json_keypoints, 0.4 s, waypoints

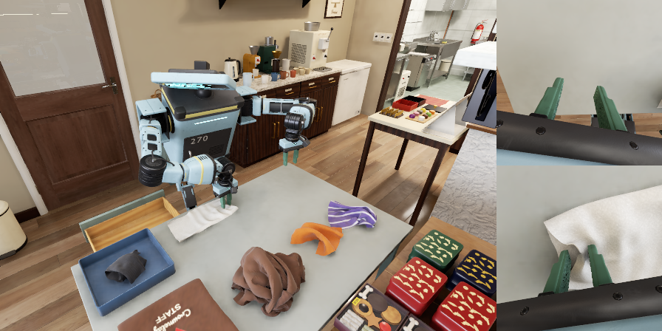R 383 -49 819, -1 -2 -100, 21 -98 1, 26. L 448 270 989, 0 0 -100, -10 -99 0, 44. Base. Camera 1312 -495 1649, -73 45 -51, 52 85 0
{"right": {"points": [383.3, -47.4, 939.0, 378.0, -27.0, 818.6, 387.3, -71.7, 819.3]}, "left": {"points": [448.1, 269.5, 1109.0, 444.5, 238.2, 988.9, 451.0, 302.1, 989.2]}, "base": [0.0, 0.0, 0.000]}

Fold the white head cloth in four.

{"right": {"points": [381.3, -36.0, 938.9, 375.3, -10.8, 818.1, 387.4, -68.3, 819.8]}, "left": {"points": [448.2, 269.5, 1109.1, 444.6, 238.1, 988.9, 451.2, 302.0, 989.2]}, "base": [0.0, 0.1, 0.000]}
